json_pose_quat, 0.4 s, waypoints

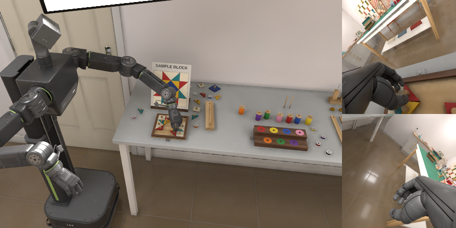R 371 -525 246, -1 1 -100, 96 -27 -1, 16, tips 13 25 104, 20 54 105, 5 53 105, -8 33 55, -18 32 50. L 660 82 47, 0 0 -100, -55 84 0, 17, tips 13 -24 104, 20 -54 105, 5 -54 105, -8 -35 55, -18 -34 49. Base. Camera 845 -1132 1200, -12 75 -65, 99 15 -1
{"right": {"position": [0.371, -0.525, 0.246], "rotation": [0.004, -0.798, -0.602, 0.001], "gripper": 0.016, "thumb": [0.013, 0.025, 0.104], "index": [0.020, 0.054, 0.105], "middle": [0.005, 0.053, 0.105], "ring": [-0.008, 0.033, 0.055], "little": [-0.018, 0.032, 0.050]}, "left": {"position": [0.660, 0.082, 0.047], "rotation": [0.002, 0.286, -0.958, 0.002], "gripper": 0.017, "thumb": [0.013, -0.024, 0.104], "index": [0.020, -0.054, 0.105], "middle": [0.005, -0.054, 0.105], "ring": [-0.008, -0.035, 0.055], "little": [-0.018, -0.034, 0.049]}, "base": [0.000, 0.000, 0.000]}

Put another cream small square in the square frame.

{"right": {"position": [0.402, -0.526, 0.232], "rotation": [-0.001, -0.867, -0.498, 0.002], "gripper": 0.017, "thumb": [0.013, 0.024, 0.105], "middle": [0.005, 0.054, 0.105]}, "left": {"position": [0.607, 0.132, 0.093], "rotation": [0.000, 0.351, -0.936, 0.000], "thumb": [0.013, -0.024, 0.105], "index": [0.019, -0.055, 0.105], "ring": [-0.008, -0.033, 0.056], "little": [-0.018, -0.033, 0.050]}}
